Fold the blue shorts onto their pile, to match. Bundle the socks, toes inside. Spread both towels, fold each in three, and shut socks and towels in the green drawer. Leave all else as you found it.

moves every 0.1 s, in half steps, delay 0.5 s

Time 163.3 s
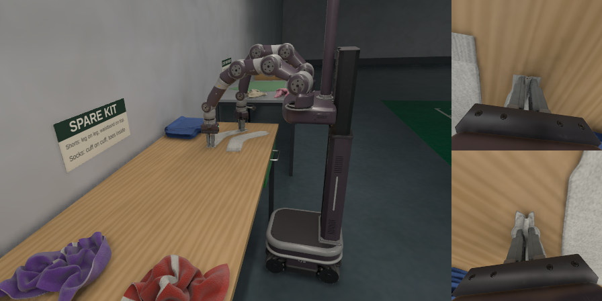C522 R520650698500600500549500413004e545529691 L472651634500600500401500517005e515542614

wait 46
R501496498 L504496498
R502488497 L504488498
R502478497 L506476499
R507470495501502498500 L507466498499502502500
R508466493 L511464496
R512468491 L515466494
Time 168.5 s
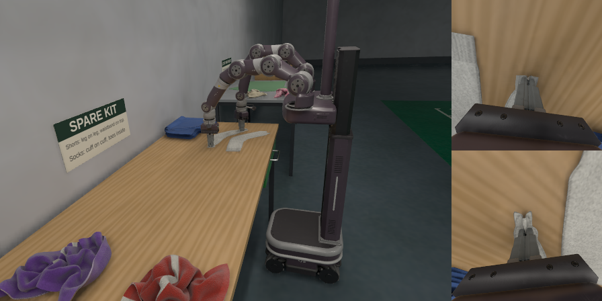C522 R520650698500600500549500413004e545528691 L472650634500600500401500517003e515542614

R517470488 L519468492
R522472484 L524472489
R525474484 L527474485
R526474483 L528474484
R526474483 L530474485
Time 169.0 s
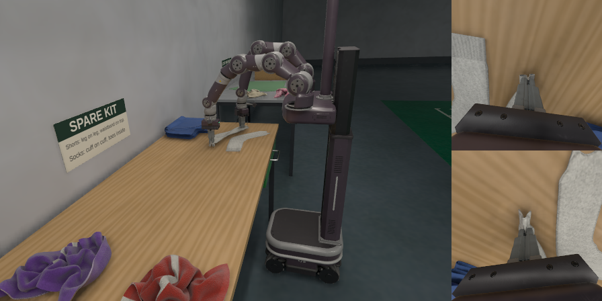C522 R521643696500600500548500412004e548522689 L474643633500600500402500518003e518534613

R526476483 L528474487
R528482484 L530480485
R531488483 L532488482
R533492480 L533494480
R534498479 L533498480
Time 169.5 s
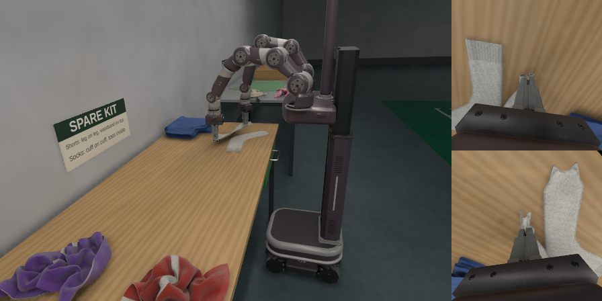C522 R527636692500600501548500412004e553514686 L481636630499600500402499518003e522525611

R534502479 L533502480
R532506482 L532506482
R531514483 L529514482
R530520485 L526520483
R528524487 L526524483
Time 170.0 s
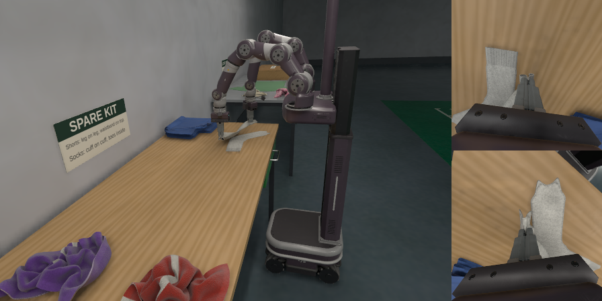C522 R536633687501600501548500412004e557510683 L489633625500600500402500518003e526519608

R527524485 L526524483
R528524484 L528524484
R527524485 L525522484
R526524490e485522496 L522522484e500506497
R525524491e478520498 L518522486
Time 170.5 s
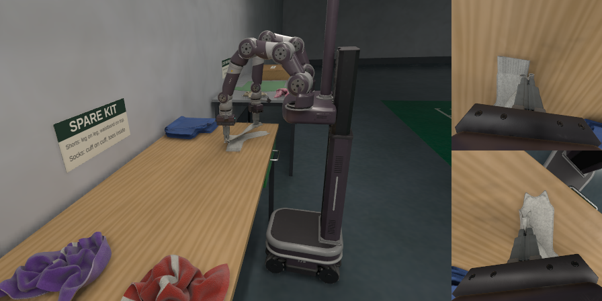C522 R543637683501600501548500412004e557512681 L497637620500600500402500518003e527519607

R518520494e485518496 L513520490
R514514495e492514497 L511516493
Re497506500
R504500498 L504500498
hold
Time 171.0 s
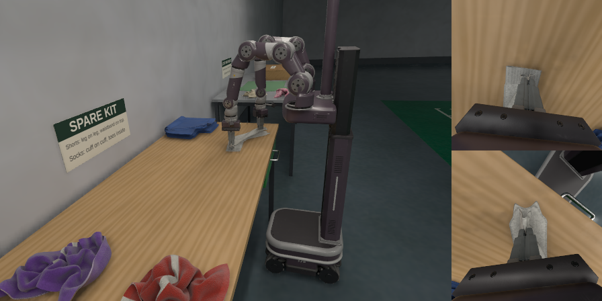C522 R550644680501600500548500412004e554518679 L503644616500600500402500518003e527522606

hold
hold
R502504501 L503502500
R502508501499498502500 L503508500
R503508500 L500510500
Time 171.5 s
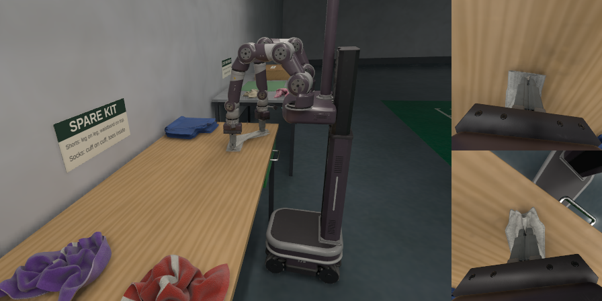C522 R551646679501600500548500412004e554519679 L504646615500600500402500518003e526523606

R503508500 L500510500
R501508498 L500510500
R501508498 L503510500
hold
R502500501
hold
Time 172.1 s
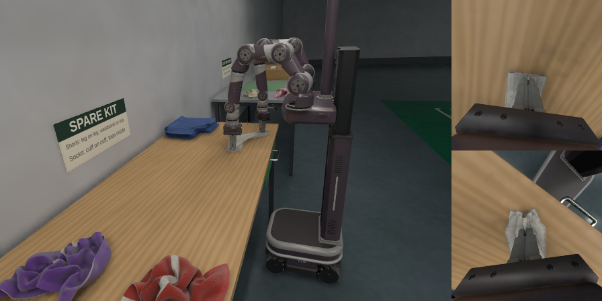C522 R551648680500600500549500413004e553521679 L504648616500600500402500518003e525525607

hold
R501500498500500500506 L501500498500498500510
L501500498500498500507
L502500501
L502500501
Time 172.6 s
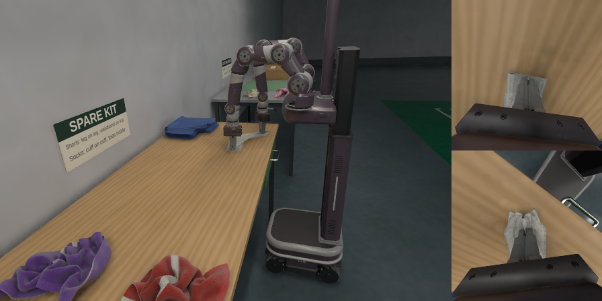C522 R551649680500600500549500413004e552523680 L504650616500600500402500518003e525526607

R502500501500500500510 L503500500500500500510
hold
hold
hold
hold
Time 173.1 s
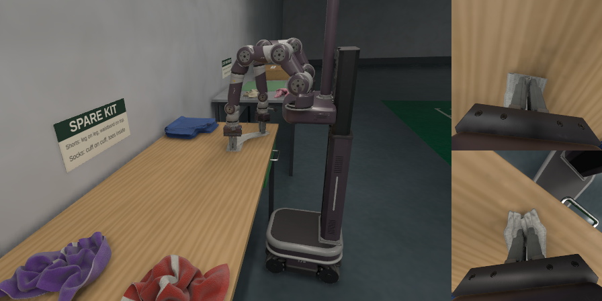C522 R551649679500600500549500413010e552523679 L504650616500600500401500517010e525526607

L500500500
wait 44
R501500498500500500510 L503500500500500500510
hold
R502498501500500500510 L501500498500500500510
hold
R501500498
hold
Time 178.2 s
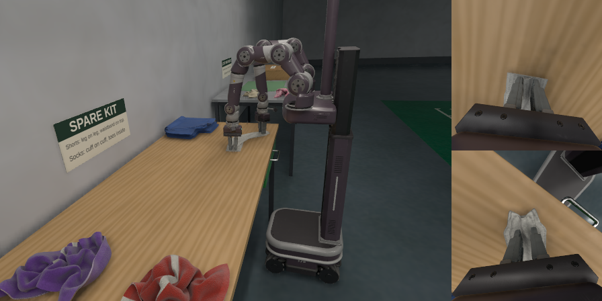C522 R551649680500600500549500413024e552523680 L504650616500600500401500517025e525526607

hold
hold
R502486501 L503486500
R502470501 L503470500500500500503
R503458500 L502452497
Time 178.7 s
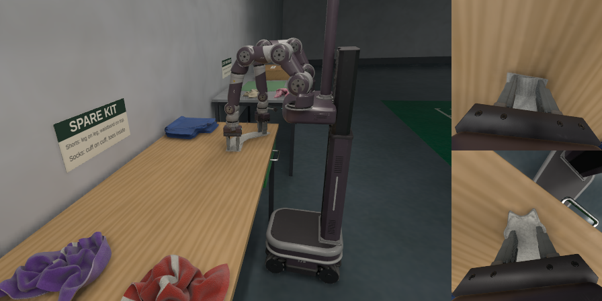C522 R551649679500600500549500413039e552523679 L504650616500600500401500517040e525527607

R503454500502500501507 L502438491501502498507
R503456500 L504430482
R501462498500500500506 L505430474500500500509
R500466500 L503430470
R500468500500500500505 L502428468500500500507
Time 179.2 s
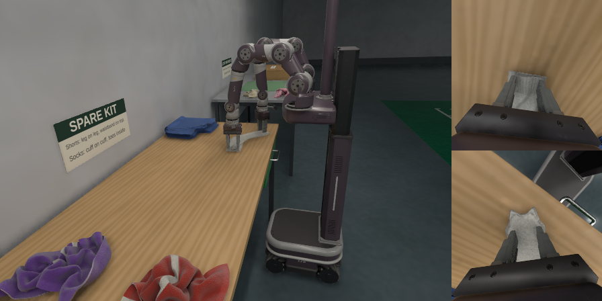C522 R551644680500600500549500413039e555517679 L504644615500600500401500517043e527522606

R501470498 L502432471
R501472498 L504438472498500499504
R503478500 L502450478
R502484501 L502464484
R500492500 L502480491
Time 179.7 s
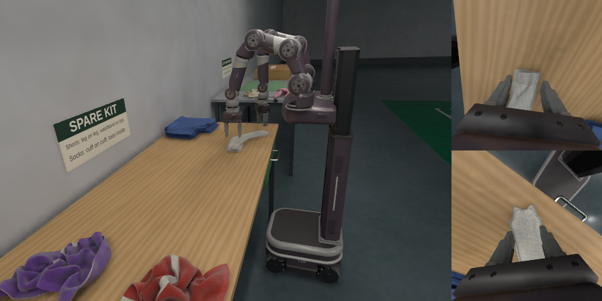C522 R552634680499600500549500413057e561508679 L504625609500600501402500517066e536506598

R500496500500500500503
hold
hold
hold
hold
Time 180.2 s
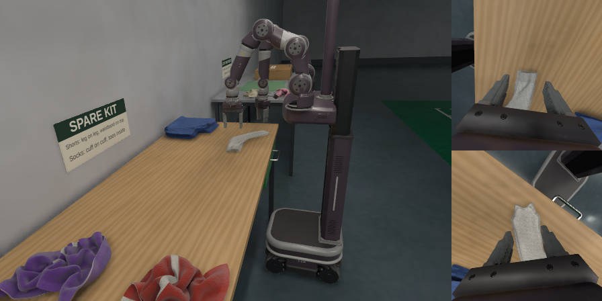C522 R552629680500600500548500413057e564503678 L505614604500600500402500517070e542499593

R503500500500506500500
R504502501499514502497
R504504501497522500500
R506506502497528500500
R506508502497532500500
R506508502497534500500
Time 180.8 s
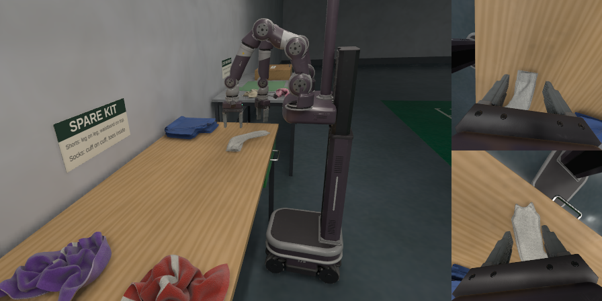C522 R551629680500600500548500412060e564503678 L505614604500600500402500517070e542499593

R506506502497536500500
R506506502499536502500
R506508502499536502500
R506508502497534500497
R506506502497534500500
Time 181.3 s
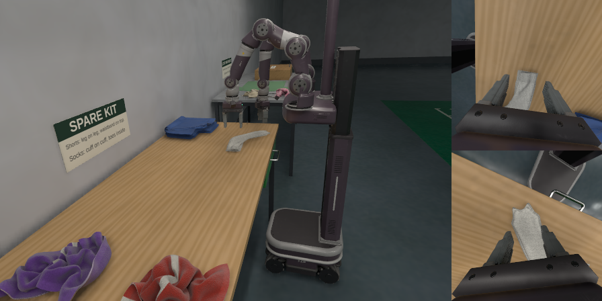C522 R552631680499600498526498403057e567506679 L505614604500600500402500517070e542499593

R506506502497536500500
R506508502497536500500
R506508502499534502500
R506506502499534502500
R506506502497536500497
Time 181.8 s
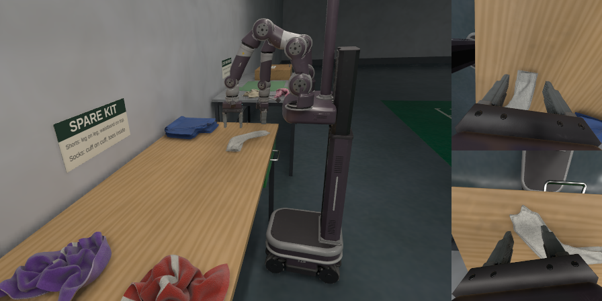C522 R553633681498600497492496400054e569508680 L505614604500600500402500517070e542499594

R506508502497536500500
R506508502499534502500
R505506504499534502500
R506506502497536500500
R506508502497536500500
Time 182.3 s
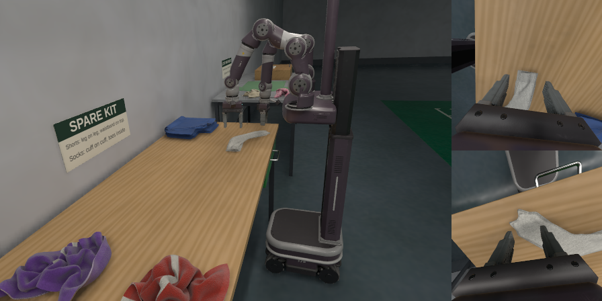C522 R554635681496600496460495408053e571511681 L505614604500600500402500517070e542499594

R506508502497534500500
R505506504499532502500
R504506501499530502500
R504504501499524502500
R503502500499518502500
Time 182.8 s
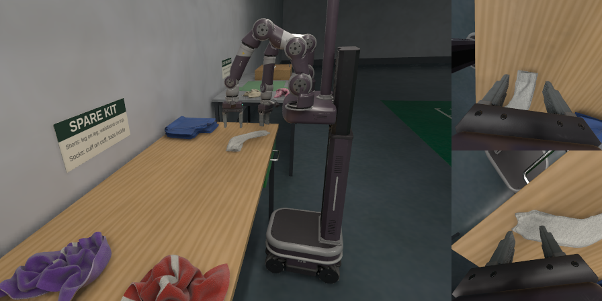C522 R555638682494600495432493427051e574513681 L505614604500600500402500517070e542499594

R503500500
R503500500500502500500
hold
hold
R503504500
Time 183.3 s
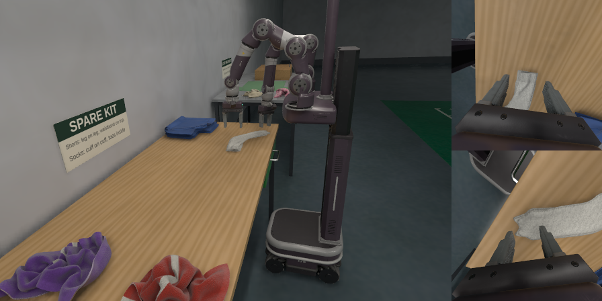C522 R556640683492600495415491448051e576515681 L505614604500600500402500517070e542499594

R503510500
R501516498501500498500
R504520498
R503522500501500498500
R503522500
R502518497
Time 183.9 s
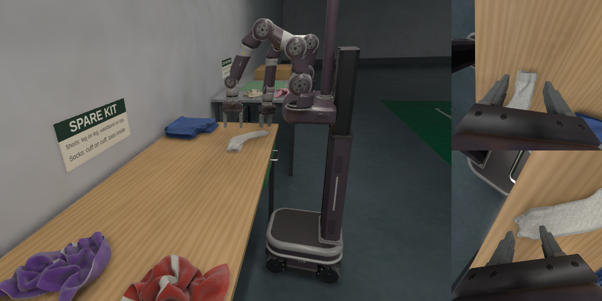C522 R556641682492600495414491450051e576517681 L505614604500600500402500517070e542499594

R504512498
R503506500500500500500
hold
hold
hold
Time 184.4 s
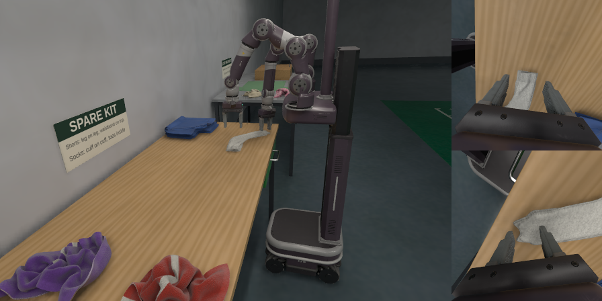C522 R556647682494600496414493450051e574522681 L505614604500600500402500517070e542499594

hold
R501500498
R501502498
R503504500
R502504501
R500504500
hold
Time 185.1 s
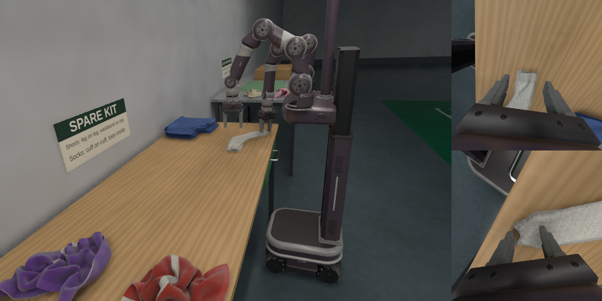C522 R557648682494600496414493450051e574523681 L505614604500600500402500517070e542499594

R501502498
R501502498500500500493
R498500499
R497500498500500500494
R495500496
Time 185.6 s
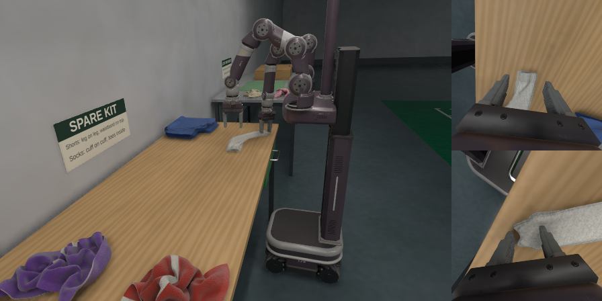C522 R556650682494600496414493450051e574525681 L505614604500600500402500517070e542499594

R495500496500500500494
R497502495
R495502496500500500495
R495502496
R495502496500500500494
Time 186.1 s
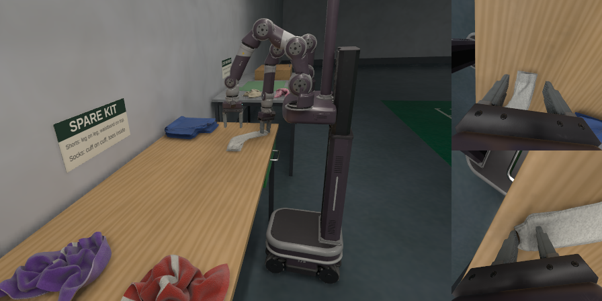C522 R556650682494600496414493450039e573525681 L505614604500600500402500517070e542499594

R495502496
R495502496500500500495
R495502496
R497502498500500500492
R498502499500500500492
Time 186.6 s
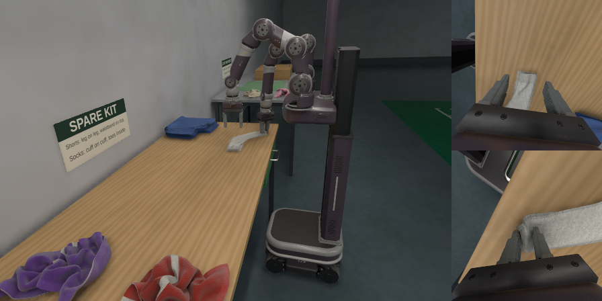C522 R554650681494600496414493450021e571525680 L505614604500600500402500517070e542499594

hold
R503504500
hold
hold
R503502500
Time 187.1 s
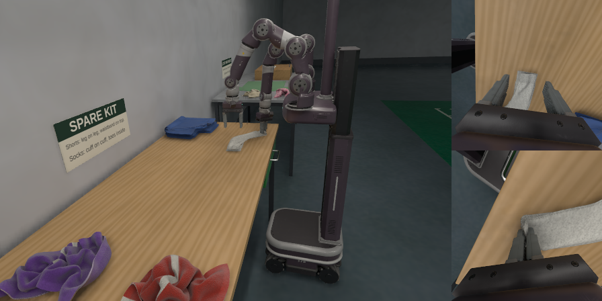C522 R553650680494600496414493450008e570525680 L505614604500600500402500517070e542499594

hold
hold
R503504500
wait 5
R503502500
hold
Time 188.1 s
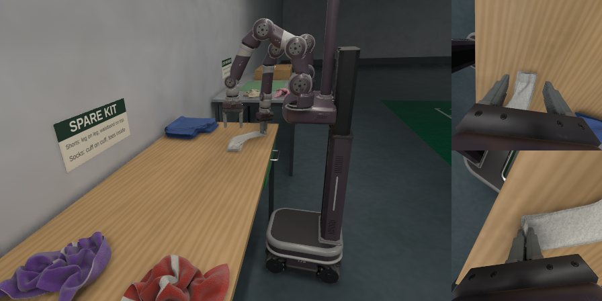C522 R553650680494600496414493450008e570525680 L505614604500600500402500517070e542499594

hold
R503504500
hold
hold
hold
hold
hold
hold
R503502500
hold
R501504498
hold
hold
hold
hold
hold
hold
R503502500
hold
R503504500
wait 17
Re502506497
R501502498e511506496 Le502502501
Re515508497 Le499500502
Re518510496 Le496498502
R501500498501500498500
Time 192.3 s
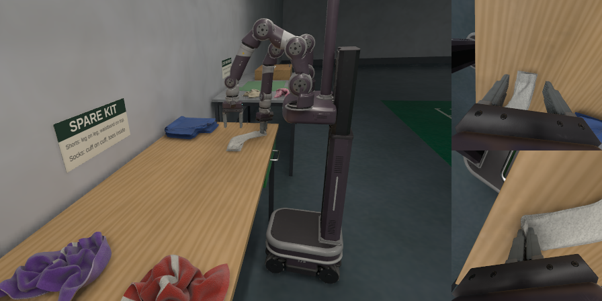C522 R553650680494600496414493450008e570525680 L505614604500600500402500517070e542499594

R500496497501500496500
R497488498502500491495e457484500 Le501500498
R494480498504500488500
R492478494504500485500e431472494 Le501500498
R490480490502500484500e455480490 Le501504498
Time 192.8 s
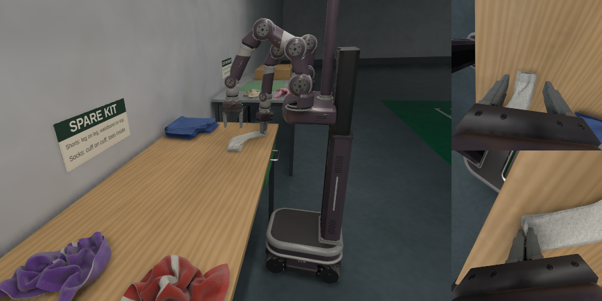C522 R553650680494600496414493450008e573526679 L505614604500600500402500517070e542499594

R487478490502500484500e476486489 Le501504498
R485478490501500486500
R483480489500500487500
R481482488500500484500
R480486487500500484500
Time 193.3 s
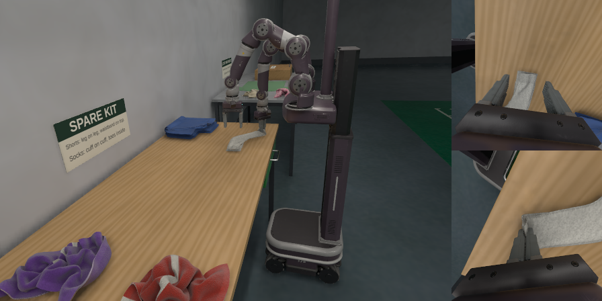C522 R551646679504600499413503450005e560520678 L505614604500600500402500517070e543499593

R480496487500500484500
R480502487501500483500
R478504486501500483500
R478506486502500484500
R480506487502500484500
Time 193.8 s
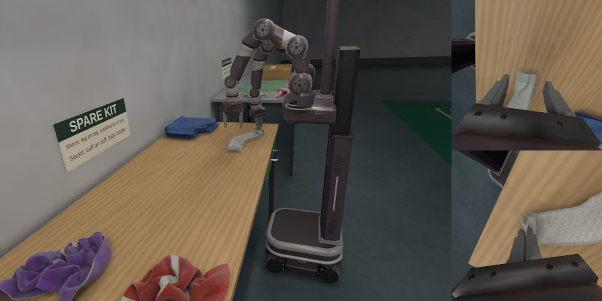C522 R546640676518598500415516450005e556518675 L505614604500600500402500517070e543499593

R480508487502498484500
R481512488507498485500
R485514490511498486500
R486516492513498487500
R488514493510498490500
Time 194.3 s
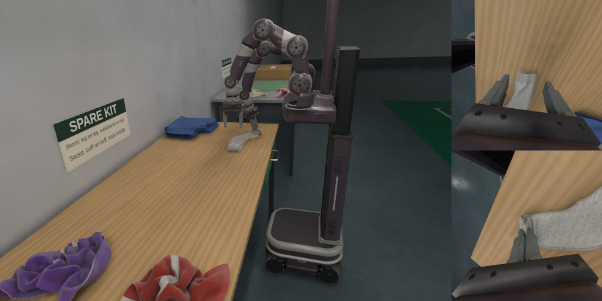C522 R540641672534594501418530450005e549525672 L505614604500600500402500517070e543499593

R492510494509498492500e480526484 Le499502502
R495506496e486516489
Re491508495
R503500500501500498500
hold
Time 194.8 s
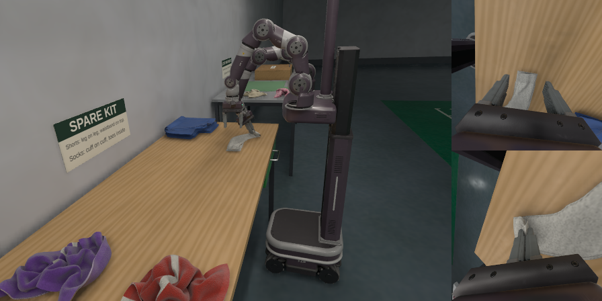C522 R535645670546588509424545452005e542536667 L505614604500600500402500517070e543499593

R503498500500500500500
R502498501499500502510
R502498501499500502505
R502496501499500502505
R502496501499500502500
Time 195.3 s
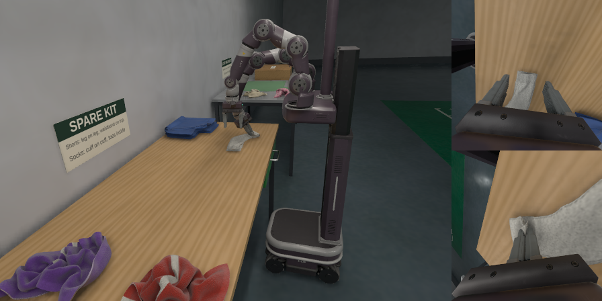C522 R534646669549586513426549453005e540538665 L505614604500600500402500517070e543499593

R502496501498500503500
hold
hold
hold
hold
